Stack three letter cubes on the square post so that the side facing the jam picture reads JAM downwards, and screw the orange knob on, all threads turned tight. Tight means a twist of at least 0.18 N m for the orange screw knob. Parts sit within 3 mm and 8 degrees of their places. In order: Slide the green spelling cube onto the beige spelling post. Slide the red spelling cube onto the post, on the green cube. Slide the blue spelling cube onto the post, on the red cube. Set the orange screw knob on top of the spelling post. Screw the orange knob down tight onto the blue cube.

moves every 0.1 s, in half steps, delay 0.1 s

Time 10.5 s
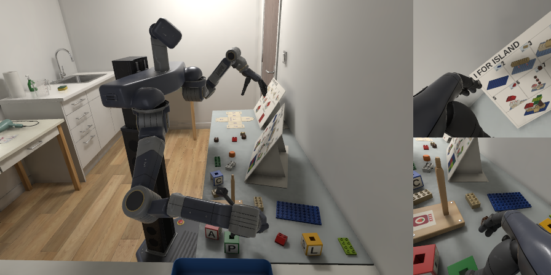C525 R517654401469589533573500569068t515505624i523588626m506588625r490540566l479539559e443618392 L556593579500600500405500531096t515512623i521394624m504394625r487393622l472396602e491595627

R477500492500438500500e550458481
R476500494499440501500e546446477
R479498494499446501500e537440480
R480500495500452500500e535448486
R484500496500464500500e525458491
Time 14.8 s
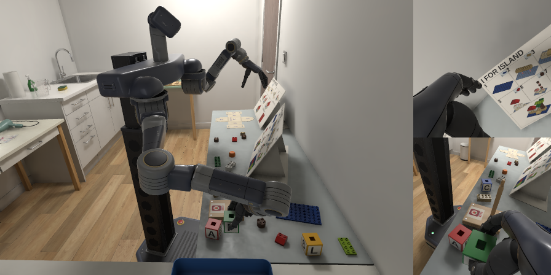C525 R509641398455589505511500599043t515520624i524577626m506577625r489543556l478542551e459584383 L556580579500600500405500531096t515512623i521394624m504394625r487393622l472396602e492583627

R497458500e501460501 L499458501e503458500
R499458501t502524494i499488498m500488497e503458500 L497458500e500458500
R499458501e503458500 L497458500e500458500
R497458500t502523494e501460501 L497460500e501460499
R497456500e501458501 L497458500e503458500
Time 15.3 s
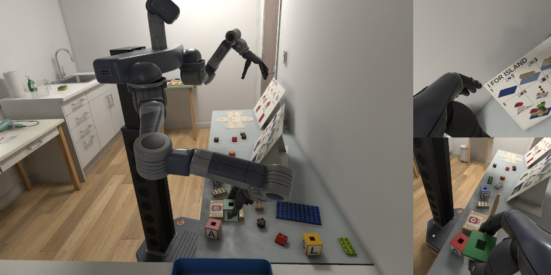C525 R509629398455589505511500599043t515519624i524577626m507577625r489543556l478542551e459572383 L556569579500600500405500531096t515512623i521394624m504394625r487393622l472396602e492572627

R499456501e503458500 L497456500e503458500
R499462501e503462500 L497460500e501460499
R497460500e503462500 L499460501e501460499
R499460499e503460500 L499460501e500460500
R499464499e503462500 L497466500e500466500
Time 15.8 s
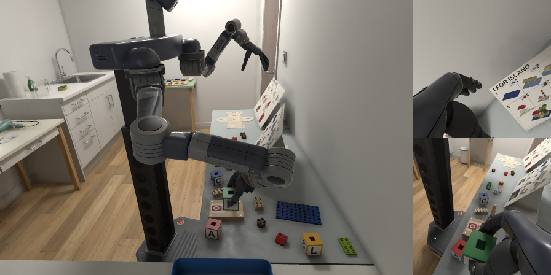C525 R508618398455589505511500599043t515519624i524577626m507577625r489543556l478542551e459561383 L556558579500600500405500531096t515512623i521394624m504394625r487393622l472396602e492560627

R499476501e504470501 L496476502e497476497
R499488501 Le497488497
hold
hold
hold
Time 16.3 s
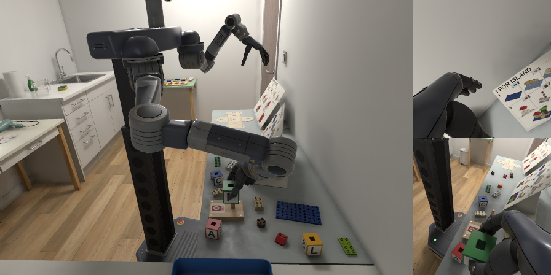C525 R509613398455589505511500599043t515519624i524577626m507577625r489543556l478542551e460555384 L556553580500600500405500531096t515512623i521394624m504394625r487393622l472396602e491555627

hold
R498498509500492500500t503524494
R499498521500480500500e520488502 L497498500
R501500537499464499500e538474503
R505500551499450499500e553462508
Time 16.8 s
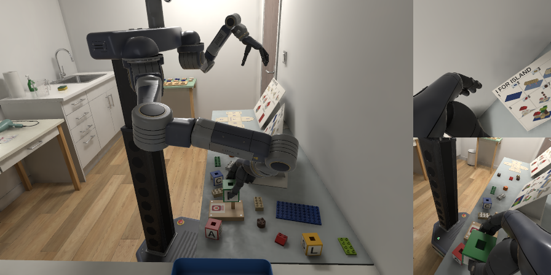C525 R509613400455589500500500600043t516519624i524577626m507577625r489543556l478542551e461554384 L556553579500600500405500531096t515512623i521394624m504394625r487393622l472396602e491555627

R505502562500440500500e567458516
R504502566500436500500e572464523
R504502566500434500500e573466530
R504502566500434500500e575468537
R503502565500434500500e571482541
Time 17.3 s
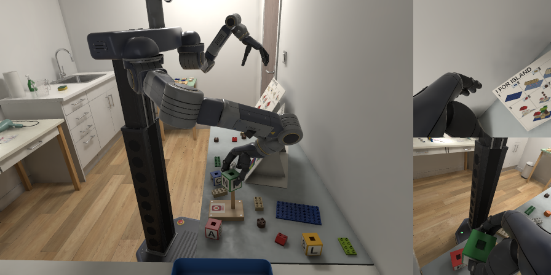C525 R511614416463589474444501583043t516519624i524577626m507577625r489543556l478542551e478544388 L556553580500600500405500531096t515512623i521394624m504394625r487393622l472396602e491555627

R501504564500434500500e567490545
R501506564500434500500e570476554
R501508564501434499500e567478557
R500510559503438500500e556494554
R499510551501444501500e546502551
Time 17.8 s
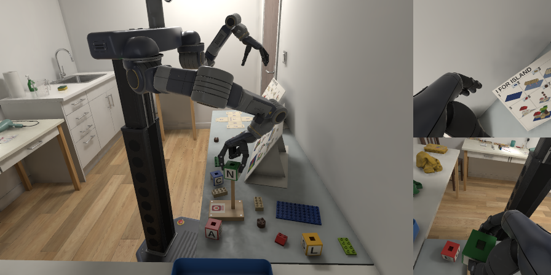C525 R513616433485589457406501534043t516519624i524577626m507577625r489543556l478542551e497538402 L556553580500600500405500531096t515512623i521394624m504394625r487393622l472396602e491555627

R500506535500460500500
R498502520500476500500
R498500509501488499500
hold
hold
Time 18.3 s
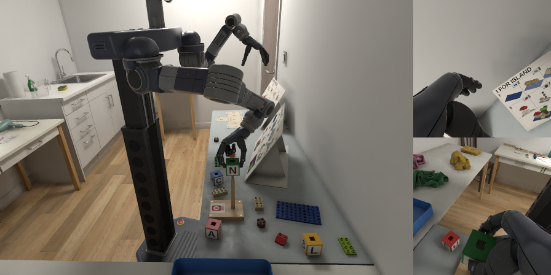C525 R514618441498589455400501506043t516519624i524577626m507577625r489543556l478542551e505538410 L556553580500600500405500531096t515512623i521394624m504394625r487393622l472396602e491555627

hold
hold
hold
R497500497
hold
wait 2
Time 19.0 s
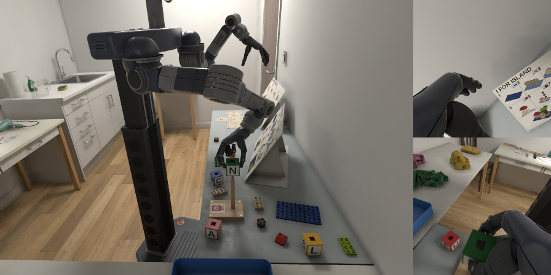C525 R514618440498589455400501507043t516519624i524577626m507577625r489543556l478542551e504538410 L556553580500600500405500531096t515512623i521394624m504394625r487393622l472396602e491555627

R496510499
R496520499499500501500
R497528497
R497532497
R497534500e503514506
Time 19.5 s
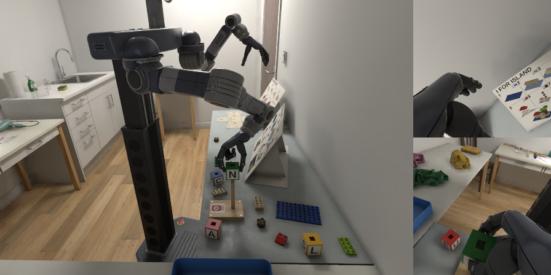C525 R513623440497589455400500507043t516519624i524577626m507577625r489543556l478542551e505541411 L556553580500600500405500531096t515512623i521394624m504394625r487393622l472396602e491555627

R499534499
R499538499
R497548497
R496562499e505536518
R497572497e504540520
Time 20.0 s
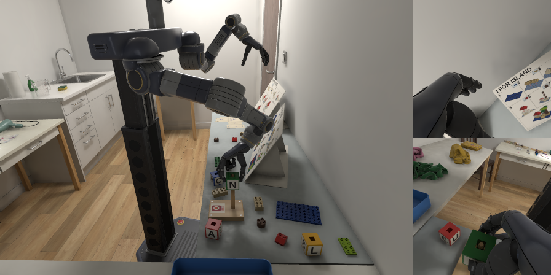C525 R514635440497589455400500507043t516519624i524577626m507577625r489543556l478542551e506548413 L556553580500600500405500531096t515512623i521394624m504394625r487393622l472396602e491555627

R497576497e501546520
R497574497e501548523
R497562497e499540521
R497550497e498530517
R497534497
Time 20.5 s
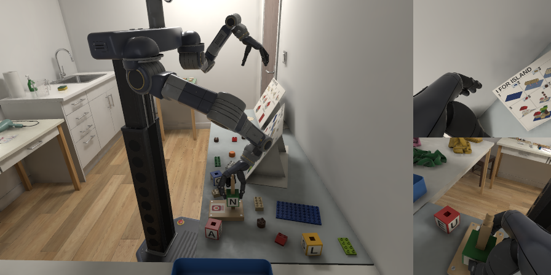C525 R514654440497589455400500507043t516519624i524577626m507577625r489543556l478542551e507560420 L556553580500600500405500531096t515512623i521394624m504394625r487393622l472396602e491555627

R497522497
R497516497
R497514497t501518497i499491499m499491498
Rt500506499i500497499m500497499
Rt500499500i500501500m500501500
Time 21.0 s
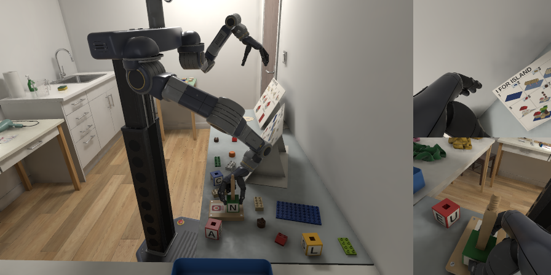C525 R513659440497589455400500507043t516519624i524577626m506577625r489543556l478542551e506565422 L556553580500600500405500531096t515512623i521394624m504394625r487393622l472396602e491555627

Rt500498500i500502500m500502500
R499500499t500497500i500503500m500503500
Rt500497500i500504500m500504500
Rt500492500i500507500m500507500r500498504l501498503
Rt500494500i500504500m500504500r500499503l500499503
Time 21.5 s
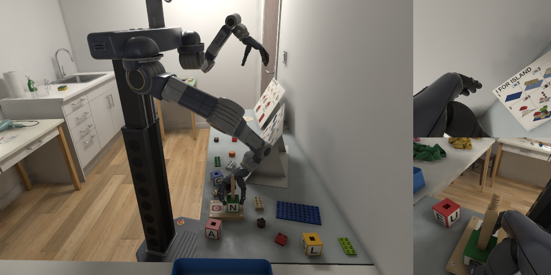C525 R513660440497589455400500507052t515515624i524581625m506581625r489543556l478542551e506565422 L556553580500600500405500531096t515512623i521394624m504394625r487393622l472396602e491555627

Rr500498507l501498505
Rr500499504l500499503
Rr500500504l500500502
Rr500500502l500500502
Rr500500502
Rr500500502
Rr500500502l501500502
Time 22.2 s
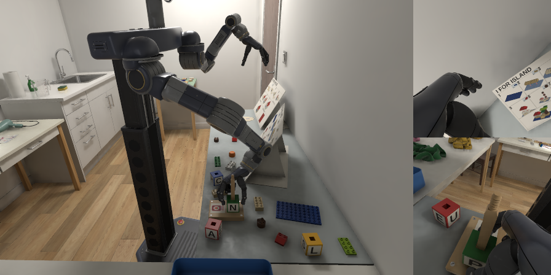C525 R513659440497589455400500507060t515509624i524584625m506584625r490541565l478540558e506565422 L556553580500600500405500531096t515512623i521394624m504394625r487393622l472396602e491555627

R499498499t500496500i500504500m500504500
R499484499r500499501
R496464499l500499501
R496432499e502454474
R499404499e503438470
R499384499e499428466
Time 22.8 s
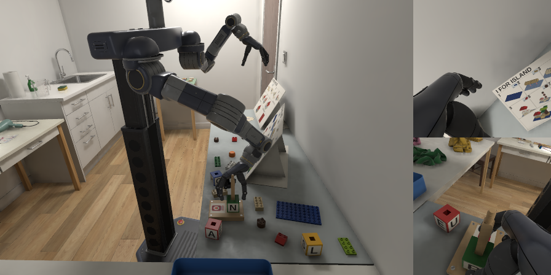C525 R513651440497589455400500507067t515506624i524588625m507588625r490540566l478539560e506559419 L556553580500600500405500531096t515512623i521394624m504394625r487393622l472396602e491555627

R496380496e494428468
R491394486501502501500e486434465
R482418472501504501500e477446463
R470460453503510500500e464468453
R461506436506516500500e448490441
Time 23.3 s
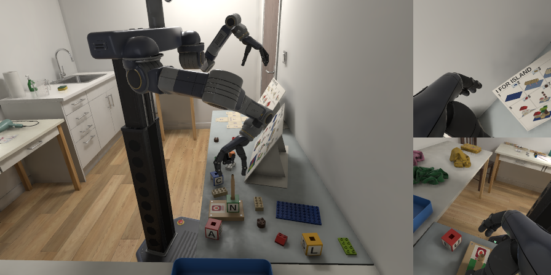C525 R512623437497589455400500508068t515506624i524588625m507588625r490540566l478539560e503541408 L556553580500600500405500531096t515512623i521394624m504394625r487393622l472396602e491555627

R456550430508526500500e443524444
R459578429508532500500e440540450
R454586423507524498500e439542457
R450582421504514498500e445536465
R455578445501508499500e452550478
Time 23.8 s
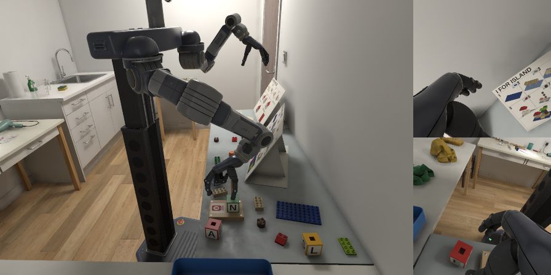C525 R501636418488592463404500529068t515506624i524588625m507588625r490540566l478539560e487546394 L556553579500600500405500531096t515512623i521394624m504394625r487393622l472396602e491555627

R468576476501504499500e466564493
R483558501501502499500
R495536514
R499516513
hold
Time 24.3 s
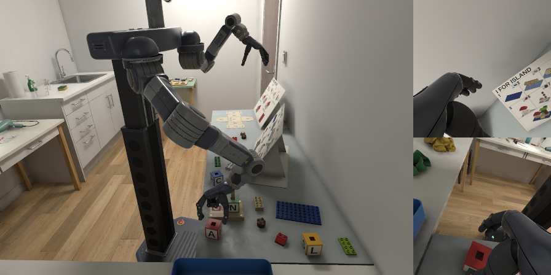C525 R494654412487593465406500533068t515506624i524588625m507588625r490540566l478539560e480558392 L556552579500600500405500531096t515512623i521394624m504394625r487393622l472396602e491555627

R497500500
hold
R499502499t500504500i500496500m500496500
R500510500t500505500i499498500m500498500r500500499l501500499
R499520501500502500500t500516499i499492500m500492499r500500497l501501498e495526506
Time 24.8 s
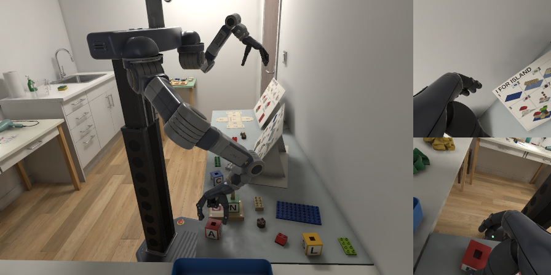C525 R494655413488593465406500533066t515506624i524587625m506588625r490540566l478539560e480559393 L556553580500600500405500531096t515512623i521394624m504394625r487393622l472396602e491555627

R499530501t500503500i500498500m500498500r501500500l500501500e489538509
R497536500t500513499i500491500m500492499r500500499l500500499e495536512
R497532500t500494500i500501500m500501501r500500501l500500501
R497524500t500502500i500497500m500497500
R499512499t500498501i500499500m500496501r500500501
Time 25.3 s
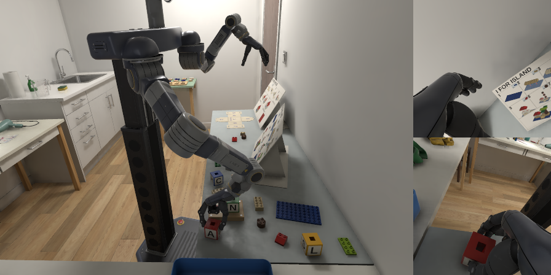C525 R494663413487593465406500534047t515518624i524579626m506580625r490540565l479539559e479567395 L556553580500600500405500531096t515512623i521394624m504394625r487393622l472396602e491555627

R499504499t500499500i501500500m500495500
Ri500501500m500495500
Rt500506499i500497499m500497499
Rt501521497i499490499m500492498r500501498l500500498
Rt502532492i499484498m499487496r500500497
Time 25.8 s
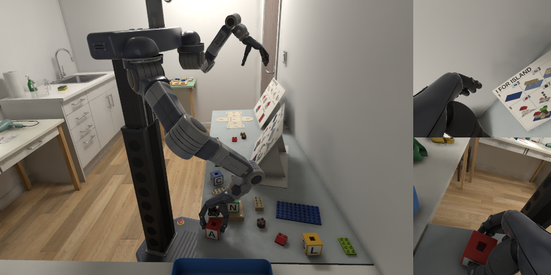C525 R494664413487593465406500534048t515515624i524579625m506576625r490540566l479539560e480568396 L556553580500600500405500531096t515512623i521394624m504394625r487393622l472396602e491555627

Rt502533490i499484497m499483494l501500497
R499498501t503534490i498482497m499481494r500500497
R499490501t503533490i498482496r500500497l501501498
R497478500t503531491i498483497m500482495r500500497l501500498
R499462499t502529492i499486497m500486496r500500497l500500498
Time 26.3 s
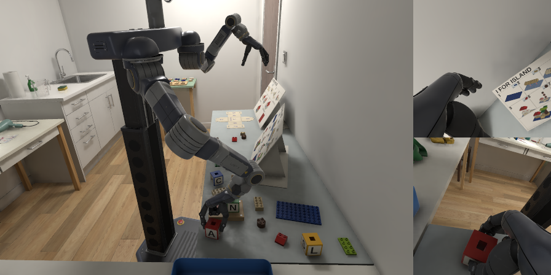C525 R494664413487593465406500534042t515519624i523576625m506576625r490540562l479540556e480567396 L556553580500600500405500531096t515512623i521394624m504394625r487393622l472396602e491555627

R499452499t502525494i499488498m500488497l500500498
R497458500t501522495i499489498m500489497r500501497l500500498
R497470500t501520496i499490499l500501498
Rt501519496i499491499l500501498
R499496499t501519496m499490497r499501499
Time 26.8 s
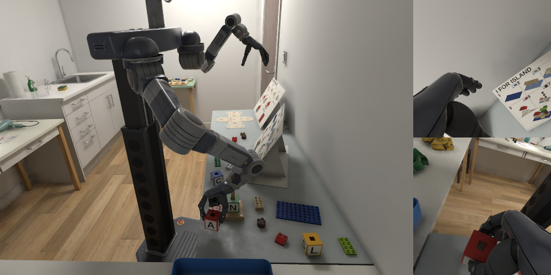C525 R494654413487593465406500534043t515518625i523576625m507576625r490541558l479540553e477562392 L556553580500600500405500531096t515512623i521394624m504394625r487393622l472396602e491555627

Rl500501499
Rm499489497r500501499
Rt501521496i500490498r500501499
hold
hold
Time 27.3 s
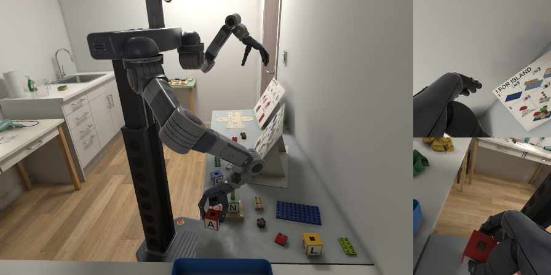C525 R494653413487593465406500534043t515518625i523576626m506576625r490542556l478542551e477561392 L556553580500600500405500531096t515512623i521394624m504394625r487393622l472396602e491555627

R499500501t502522495i499490498r500501500
hold
Rm500488497
Rt502523494
Rt502524494i499489498
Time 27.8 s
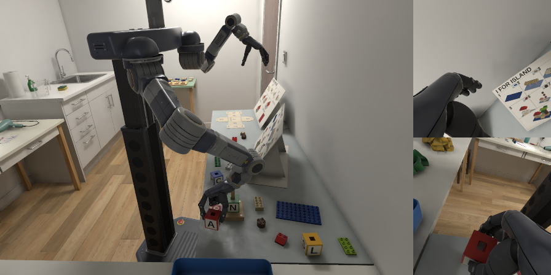C525 R494653413487593465406500534043t515518625i524576625m506575625r490543556l478542551e477562392 L556553580500600500405500531096t515512623i521394624m504394625r487393622l472396602e491555627

R498494496500504500500m500487496
R498484490500510500500t502525494i499488498
R501468484500522500500e484478485
R506450484500538500500e477472481
R514432499500552500500e472472480
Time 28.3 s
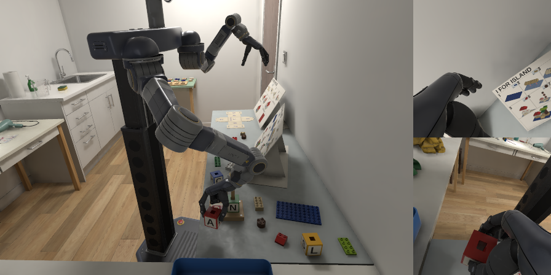C525 R494648411483593467411500546043t515518624i524576625m507576625r490543556l478542551e475559390 L556553580500600500405500531096t515512623i521394624m504394625r487393622l472396602e491555627

R525422526500562500500e477476484
R533416547500566500500e484480488
R536414558500566500500e481480488
R538420565500566500500t502524494i499489498e480484489
R539428566500568500500e481486491
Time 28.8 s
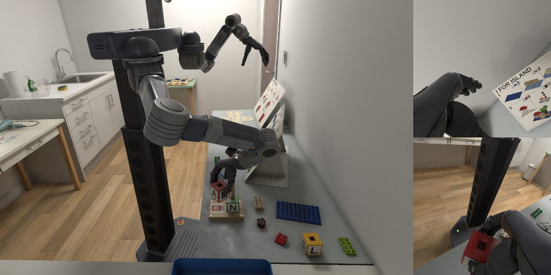C525 R503624424466593484458500591043t515518624i524576625m507576625r490543556l478542551e468552385 L556553580500600500405500531096t515512623i521394624m504394625r487393622l472396602e491555627

R539446564500564500500e484494494
R539472561500556500500e489506498
R533494550501544499500e496512502
R523504534501530499500e499510501
R512506519501516499500
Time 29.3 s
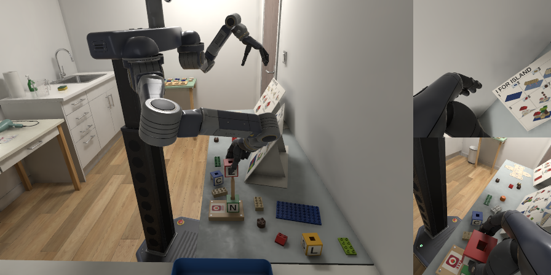C525 R512617438463593500501500600043t515518624i524576625m507576625r490543556l478542551e466552385 L556553580500600500405500531096t515512623i521394624m504394625r487393622l472396602e491555627

hold
hold
hold
hold
R499510499500500500500
R499522499
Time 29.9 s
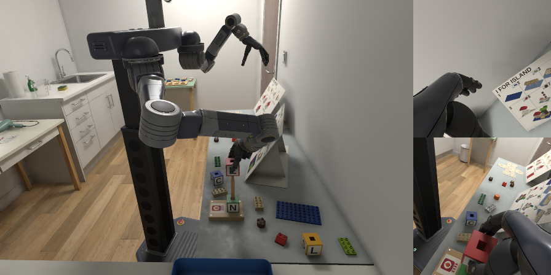C525 R513618440463593502505500600043t515518624i524576625m507576625r490543556l478542551e466553385 L556553580500600500405500531096t515512623i521394624m504394625r487393622l472396602e491555627

R499530499
R499534499
R497536500
R497538500e507516507
R497550500e510520510
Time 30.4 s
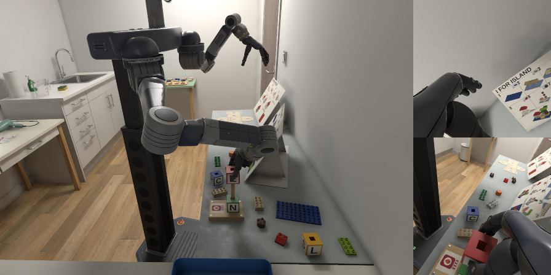C525 R514627440463593502505500600043t515518624i524576625m507576625r490543556l478542551e466558386 L556553579500600500405500531096t515512623i521394624m504394625r487393622l472396602e491555627

R497560500e510526512
R497564500
R499562499
R497546500
R497528500
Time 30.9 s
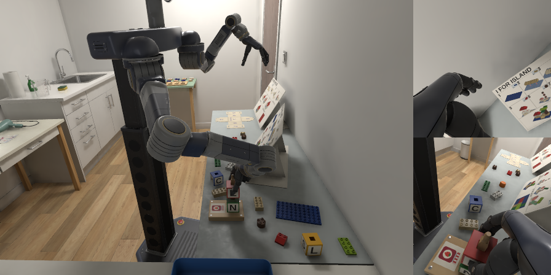C525 R513643440463593502505499600043t515518624i524576625m507576625r490543556l478542551e468566390 L556553580500600500405500531096t515512623i521394624m504394625r487393622l472396602e491555627

R497518500
R499514499t502518497i499491499m499490498
Rt501506499i500497499m500497499
Rt500499500i500501500m500501500
Rt500498500i500502500m500502500
Rt500497500i500503500m500503500
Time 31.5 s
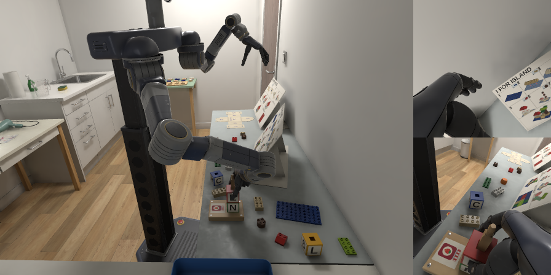C525 R514647440463593502505500600046t515516624i524577625m507577625r490543556l478542551e469569391 L556553580500600500405500531096t515512623i521394624m504394625r487393622l472396602e491555627

Rt500496500i500504500m500504500
R497500500t500493500i500507500m500507500r500499502l500499501
Ri500505500m500505500r500498506l501498505
Rt500497500r500499504l500499504
Rr500499503l500499503
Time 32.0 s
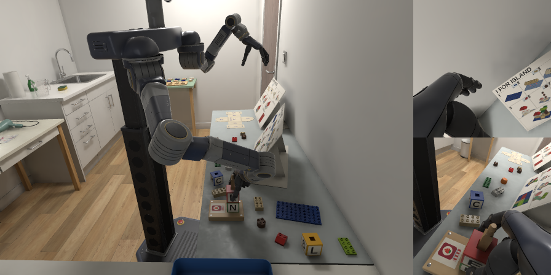C525 R513648440463593502505500600060t515509624i524584625m507584625r490541560l479540554e469569391 L556553580500600500405500531096t515512623i521394624m504394625r487393622l472396602e491555627

Rr500500502l500500502
hold
Rr500500502l501500502
Rr500500502
Rr500500502l500500502
R499498499t500496500i500504500m500504500r500500502
R499486499
R497466500500496500500r500499501e505478491
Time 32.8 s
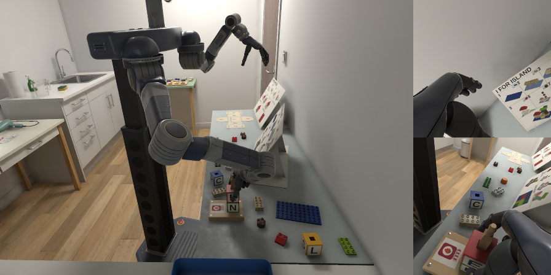C525 R513647440463593502505500600064t515507624i524586625m507586625r490541565l478540559e469569391 L556553580500600500405500531096t515512623i521394624m504394625r487393622l472396602e491555627

R499436501500492500500l501499501e505460486
R499412501500490500500e505450483
R496402507500488500500e504450484
R492408520500488500500e507458490
R485436552500488500500e515470498
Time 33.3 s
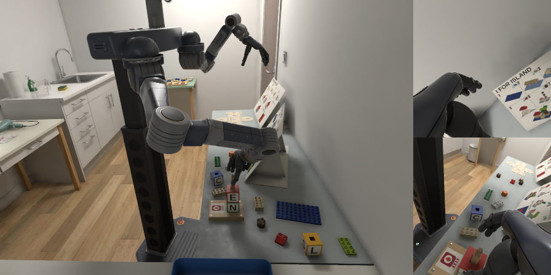C525 R513627441463593499497500600068t515505624i524588625m507588625r490540566l479539560e469558387 L556553580500600500405500531096t515512623i521394624m504394625r487393622l472396602e491555627

R476472582501486499500e527492509
R474518593501484499500e538518521
R474552593500486500500e544540532
R472570592500486500500e548548542
R471574593501486499500e550548549
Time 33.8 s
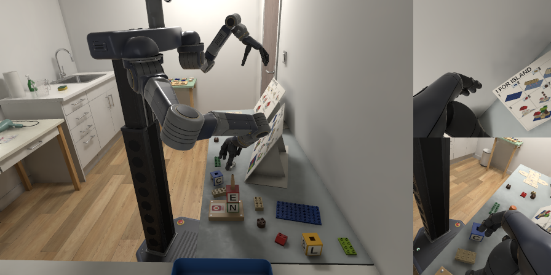C525 R507630466464593493482500598068t515505624i524588625m507588625r490540566l479539560e480561393 L556553580500600500405500531096t515512623i521394624m504394625r487393622l472396602e491555627

R471568599500486497500e552546556
R471560599500486497500e551546563
R475562586503486497500e542544563
R480566566503488497500
R486554536501490499500
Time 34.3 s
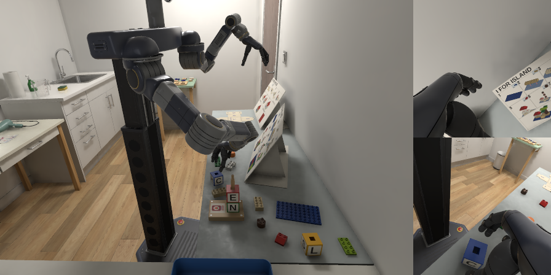C525 R501647488466594489470500595068t515505624i524588625m507588625r490540566l479539560e491571407 L556553580500600500405500531096t515512623i521394624m504394625r487393622l472396602e491555627

R493538513
R497518500501498499500
hold
hold
hold
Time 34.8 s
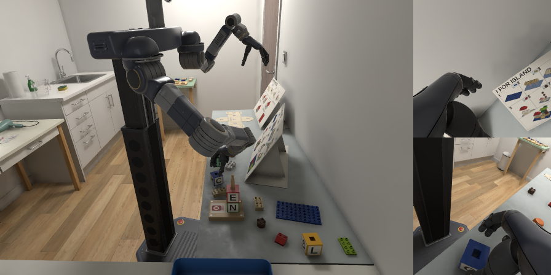C525 R500654491467594488466500594068t515505624i524588625m507588625r490540566l479539560e493577413 L556553580500600500405500531096t515512623i521394624m504394625r487393622l472396602e491555627

hold
R499500499
R499506499t500501500i500499500m500499500
R496516499t500510500i499495500m500495499r500500499l500501499
R496526499t500503500i500496500m500497500r499500500l500501500
R499536499500500497500t500509500i500495500m500496500l500500499e500512511
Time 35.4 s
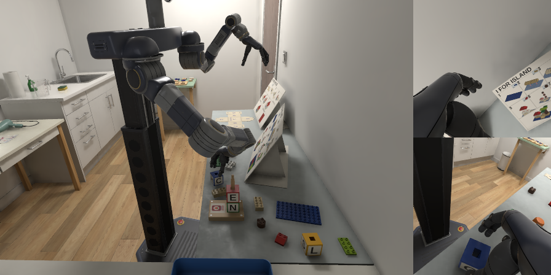C525 R500656491467594489466500594064t515507624i524587625m507586625r490540566l479539560e493578414 L556553580500600500405500531096t515512623i521394624m504394625r487393622l472396602e491555627

R497536500t501519498i499489500m499490499r500501498l500500498
R497530500t500499500i500499500m500499500r500500501l500499500
R497520497t499497500i500495500m500495500l500500501
Rt500504500m500497500r500500501
R499500499t501522496i499489499m500490498r500501498l501501498
